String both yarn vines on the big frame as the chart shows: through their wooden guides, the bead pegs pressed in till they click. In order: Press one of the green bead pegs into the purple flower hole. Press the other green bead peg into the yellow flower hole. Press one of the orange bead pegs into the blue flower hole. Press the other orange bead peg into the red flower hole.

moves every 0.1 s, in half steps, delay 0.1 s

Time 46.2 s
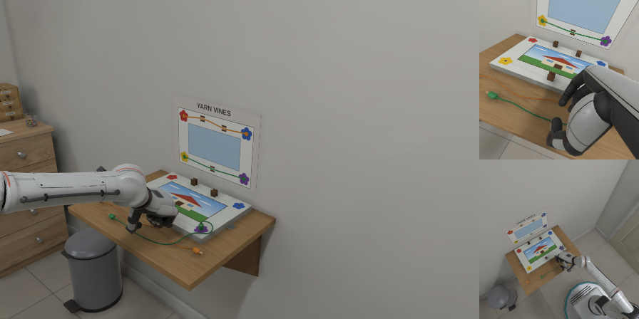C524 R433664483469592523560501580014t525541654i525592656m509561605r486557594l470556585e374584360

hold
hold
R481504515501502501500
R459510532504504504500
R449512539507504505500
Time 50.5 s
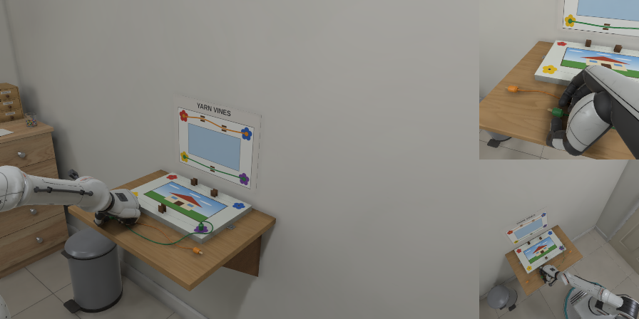C524 R398677512462585536567499574014t525541655i525592656m509561605r486557594l470556585e383583369

hold
R499500499t499503500i500497500
R497504497t499505500i500495500
R499506496t500504500
Rt500503500i501495500
Ri500495500
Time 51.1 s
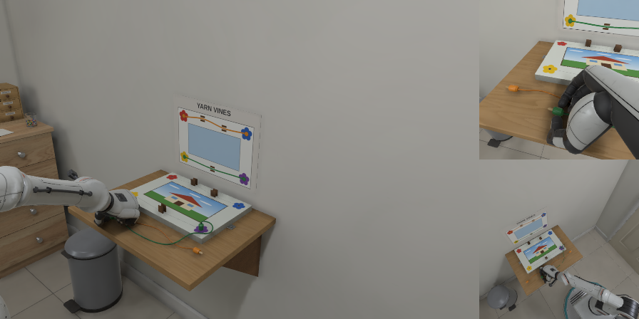C524 R397677511462585536567499574009t525544655i525589657m509561605r486557594l470556585e383583369

Rt499502500i501495500
R499504499t499503500i501495500
Rt499503500i501495500
Rt499499500i499500500
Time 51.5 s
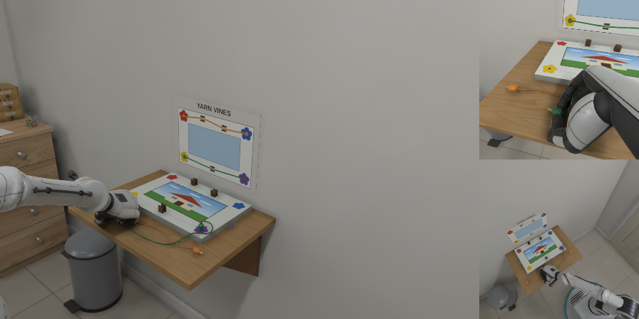C524 R397678511462585536567499574004t526546654i526583657m509561605r486557594l470556585e383583369

Rt499503499i500496498m500501499r500500498l500500499
Rt500507497i501493496m500500496r500500496l500500496
Rt500509497i502491496m500500495r500500496l501500496
R501504499t500509497m500500495r500500496l501501496
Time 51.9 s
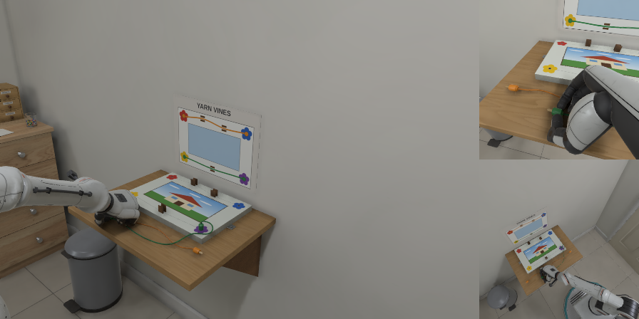C524 R397678511462585536567499574002t526547654i526581656m509562603r486557592l470556583e383583369

Rm500500495r500500496l501501496
Ri501492496m500500496r500501496
Rm500500496r500501496l501501497
R500502500m500500496r500501496l500501497
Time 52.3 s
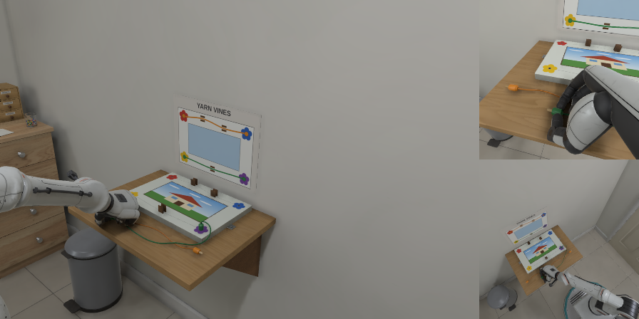C524 R397678511462585536567499574001t526548654i526580656m509562597r486557587l470557578e383583369

R500500500m500500496r500501496l500501497
R500498500m500501496r500501496l500501497
R500494500
R500486500t500507498i501493497m500502498r499502498l500501498
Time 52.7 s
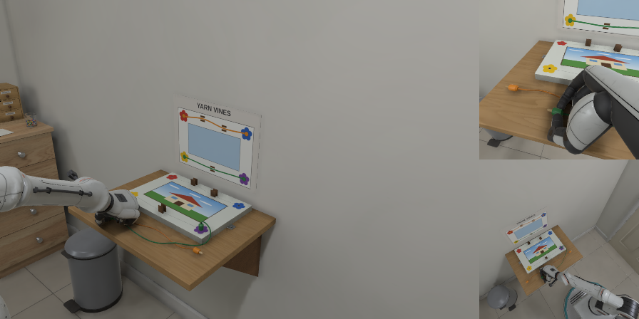C524 R397678511462585536567499574002t525548654i526580656m509562591r486559582l469558574e383583369

R501478499501498499500t500505499i501496499m500502498r499502498
R503464500500498494500t500504499m500501499
R506448503499498490500r500501500
R508430509498498483500m500499501
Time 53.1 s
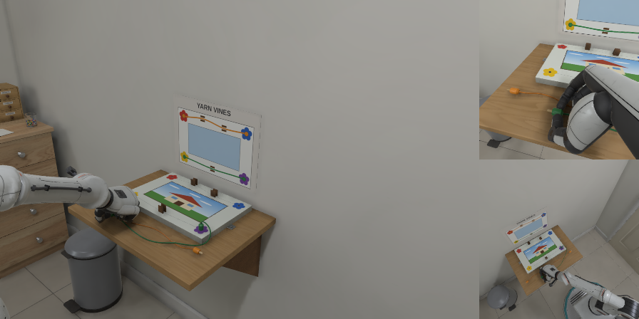C524 R398673511463586536567498574003t525548654i526581657m509564589r486560580l469559572e383583367

R511412512497496479500t501505498i501494497r500501500
R512396516497494473500i500495497
R515390519496492466500m500501500
R517388522496492463500t501506498i501494497
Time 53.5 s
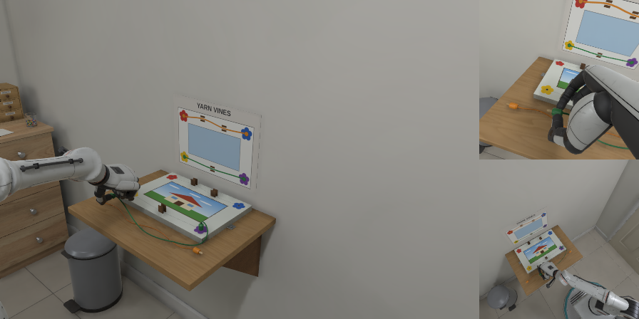C524 R400655514476591533563489576003t525548654i526581657m509563590r486561580l469559572e383583364

R516388526495494462500t500507497i501493496
R513398532495496462500t501508497i502492496m500500499
R508406541496498460500t501509497i502491496
R503416551495500459500
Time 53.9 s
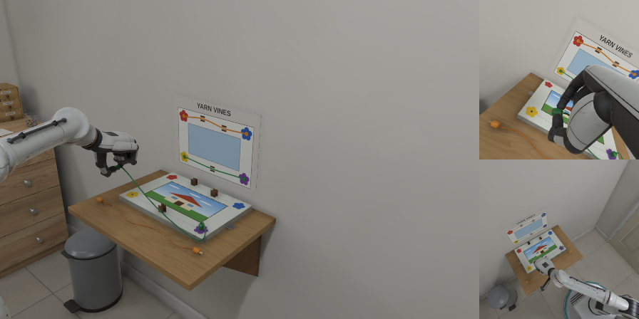C524 R405632519502596529555475580003t525548654i526580656m509564589r486561580l469559572e384583368

R498430561495504462500
R495446569496506463500
R491462573497508464500
R488474567497508470500
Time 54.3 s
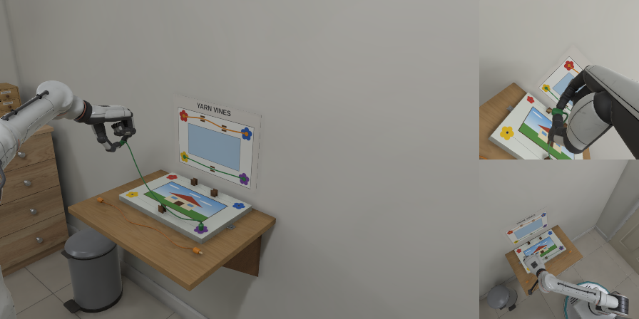C524 R406615532530592525548463580002t525549654i526580657m509564589r486561580l469559572e383584385

R489486556497508476500
R492492539499506482500
R493498528499504487500
R496504514498502491500t501507497i501493496
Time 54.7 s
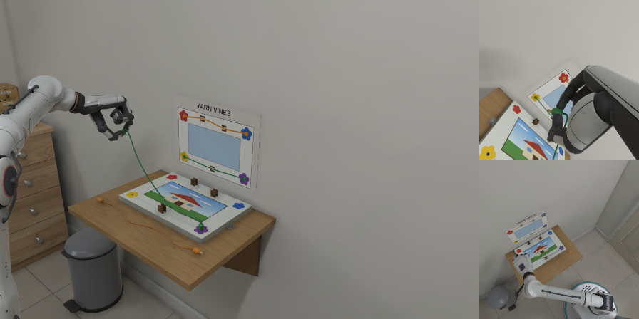C524 R405611544548586520545457578002t525549654i526580657m509564589r486561580l469559572e380588402

R498512504495502494500t501504498i500495497r500500499
R503518497488506492500t501503499i500496498
R504528496479508492500m500500501
R507538496475510490500t501505498r499500500
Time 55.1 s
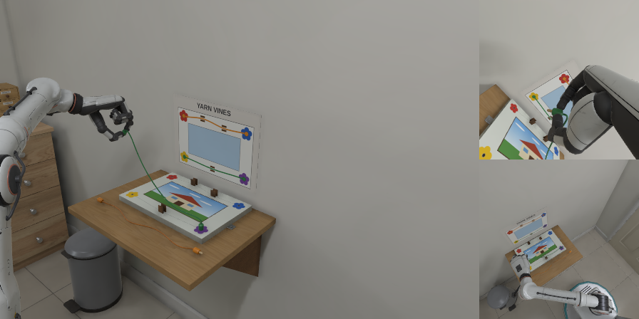C524 R405613546553584514545458579003t525548654i526580657m509564589r486561579l469559572e378590407

R510548493469512487500t501504498
R510558493467514487500t501505498
R509566495467514487500t501506498i501495497
R509562495472510487500i501494497
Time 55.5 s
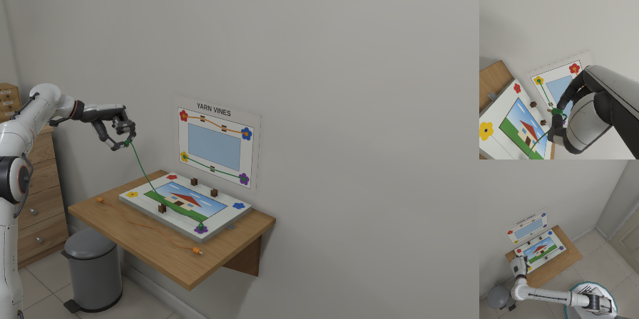C524 R407623544560579491549472582003t525548654i526581657m509564589r485561580l469559572e375596419

R506554495476508489500t500507497i501493496
R504542496482506492500t501508497i502492496
R501532499487504495500t501507497i501493496m500500499
R502518496493502498500t501504499i501496498r500501499
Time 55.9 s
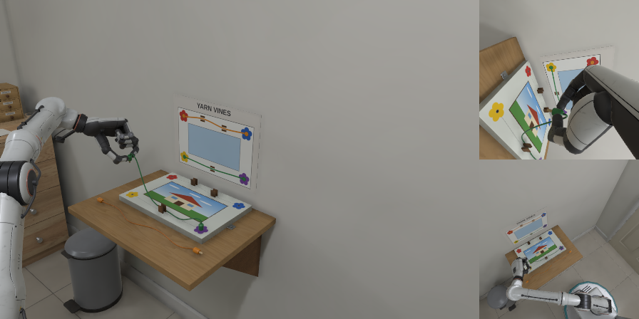C524 R409634543565572475552482583003t525548654i526580656m509564590r485561580l469559572e373603428

Rr500501500
Rm500500501
R500498497r500500501l501500501
hold
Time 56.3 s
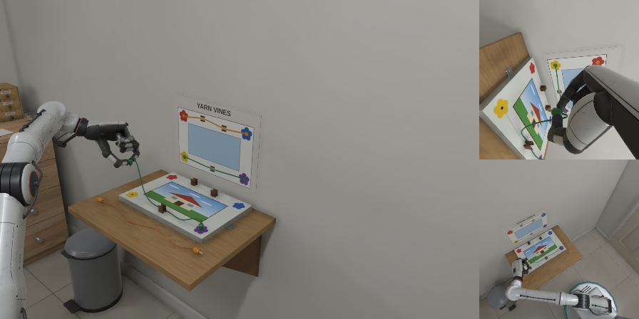C524 R409638542566570471553485583003t526548655i526581657m509564589r486561580l469559572e373604430

hold
hold
R497484497507498502500
R494470497513494505500
R493454495519490509500t500505498
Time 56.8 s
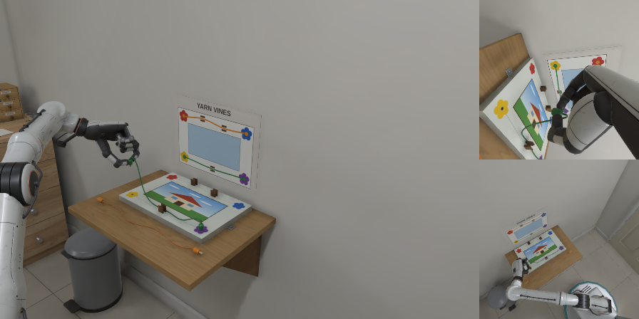C524 R409637542565570472553484583003t526548655i526581657m509564590r486561581l469559573e373604429

R490444495528488513500t500504498
R487428495536486516500t500505498r500500499
R485420495539484519500t501506498i501494498
R487426495536486519500t501507497i501494497
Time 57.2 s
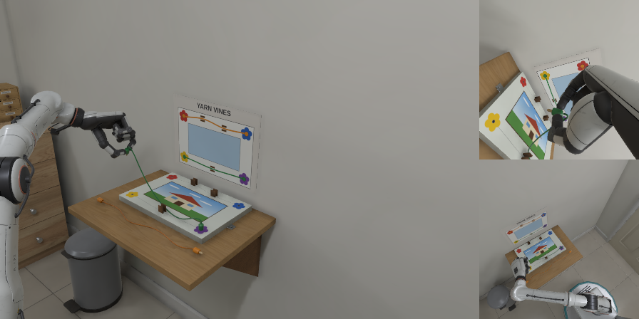C524 R406626543561579492548472583003t525548654i526581657m509564590r486561581l469559573e375595417

R489442497530488516500t501508497i501493496m500500499l500500499
R492458497522490510500t501507497
R494472497515494505500t500504499i500496498
R497490500506500500500l501500500
